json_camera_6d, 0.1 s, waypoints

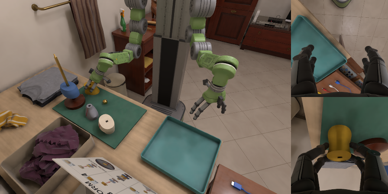R -360 -73 1061, -56 52 64, -17 68 -71, 50, tips 19 -33 147, 18 33 146, -18 32 147, -18 -34 146. L 302 71 782, 1 72 69, 97 -18 18, 126, tips 18 74 147, 18 -74 147, -18 -74 147, -18 74 147. Base. Camera 739, -1 -72 -69
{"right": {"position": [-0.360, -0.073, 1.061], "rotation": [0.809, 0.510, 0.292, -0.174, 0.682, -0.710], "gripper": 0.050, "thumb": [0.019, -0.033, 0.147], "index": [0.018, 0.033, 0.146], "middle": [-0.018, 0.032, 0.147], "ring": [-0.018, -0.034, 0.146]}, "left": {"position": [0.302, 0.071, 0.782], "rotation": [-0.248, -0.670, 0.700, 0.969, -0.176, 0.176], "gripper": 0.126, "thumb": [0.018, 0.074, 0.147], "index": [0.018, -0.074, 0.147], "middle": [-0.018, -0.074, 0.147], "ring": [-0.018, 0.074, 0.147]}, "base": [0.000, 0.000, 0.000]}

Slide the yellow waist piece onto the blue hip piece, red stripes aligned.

{"right": {"position": [-0.360, -0.073, 1.061], "rotation": [0.814, 0.500, 0.296, -0.166, 0.688, -0.707], "gripper": 0.033, "thumb": [0.019, -0.020, 0.143], "index": [0.018, 0.010, 0.140], "middle": [-0.018, 0.010, 0.141], "ring": [-0.018, -0.013, 0.141]}, "left": {"position": [0.301, 0.071, 0.782], "rotation": [-0.248, -0.670, 0.699, 0.969, -0.175, 0.176], "gripper": 0.126, "thumb": [0.018, 0.074, 0.147], "index": [0.018, -0.074, 0.147], "middle": [-0.018, -0.074, 0.147], "ring": [-0.018, 0.074, 0.147]}, "base": [0.000, 0.000, 0.000]}
